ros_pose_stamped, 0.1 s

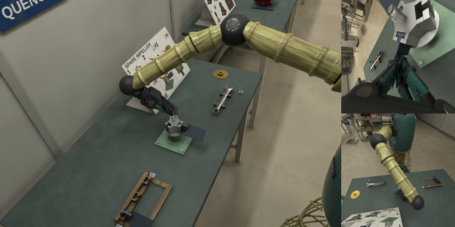R 813 -271 103, -66 -27 -70, 64 27 -72, 3. Camera 427 544 949, 31 -65 -69, -93 -35 -8
pose: {position: {x: 0.8129, y: -0.2711, z: 0.1033}, orientation: {x: -0.509, y: -0.768, z: 0.322, w: 0.217}}
gripper: {position: 0.0026}

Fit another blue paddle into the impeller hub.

pose: {position: {x: 0.8122, y: -0.2713, z: 0.1038}, orientation: {x: -0.509, y: -0.768, z: 0.322, w: 0.217}}
gripper: {position: 0.0186}
